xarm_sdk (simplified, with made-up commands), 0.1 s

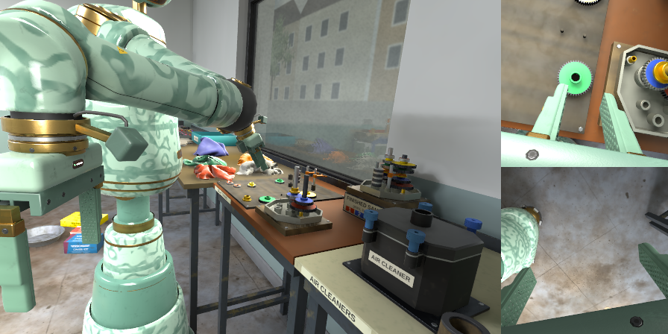R 141 -580 165, 0 0 -100, 0 -100 0, 110. L 411 82 140, 47 18 -87, 37 -93 1, 36. Base. Camera 322 -858 338, 5 98 -21, 100 -4 6
right.set_servo_cartesian([140.7, -580.0, 165.3, -180.0, 0.0, 0.0])
right.set_gripper_position(850)
left.set_servo_cartesian([411.0, 82.2, 140.2, 179.6, -30.1, 21.7])
left.set_gripper_position(275)
base.move(0.0, 0.0, 0.0)

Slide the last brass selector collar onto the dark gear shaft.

right.set_servo_cartesian([140.6, -579.8, 165.4, -180.0, 0.0, 0.0])
left.set_servo_cartesian([380.0, 102.9, 102.9, 180.1, -29.8, 21.7])
base.move(0.1, 0.0, 0.0)
